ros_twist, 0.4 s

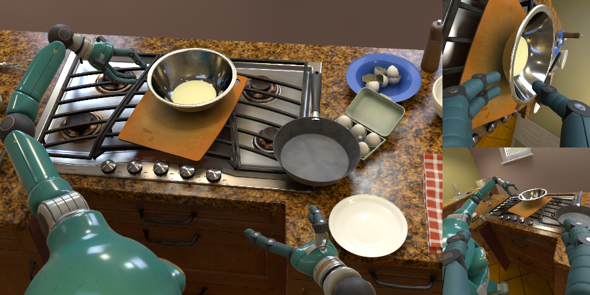R 346 -177 346, 16 96 -23, 96 -21 -19, 126, tips 0 -75 146, 12 74 147, -12 74 147. L 477 606 170, 64 -47 -60, 49 -35 80, 44, tips 0 31 146, 12 -30 147, -12 -30 147. Camera -196 -756 1438, 39 56 -73, 78 -62 -6

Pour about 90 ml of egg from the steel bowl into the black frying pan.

right_twist: {linear: {x: 0.000, y: 0.000, z: 0.000}, angular: {x: 0.00, y: 0.00, z: 0.00}}
right_gripper: {position: 0.126}
right_thumb: {thumb_x: 0.000, thumb_y: 0.000, thumb_z: 0.000}
right_index: {index_x: 0.000, index_y: 0.000, index_z: 0.000}
right_middle: {middle_x: 0.000, middle_y: 0.000, middle_z: 0.000}
left_twist: {linear: {x: 0.040, y: -0.019, z: -0.073}, angular: {x: 0.00, y: 0.00, z: 0.00}}
left_gripper: {position: 0.045}
left_thumb: {thumb_x: 0.000, thumb_y: 0.000, thumb_z: 0.000}
left_index: {index_x: 0.000, index_y: 0.000, index_z: 0.000}
left_middle: {middle_x: 0.000, middle_y: 0.000, middle_z: 0.000}
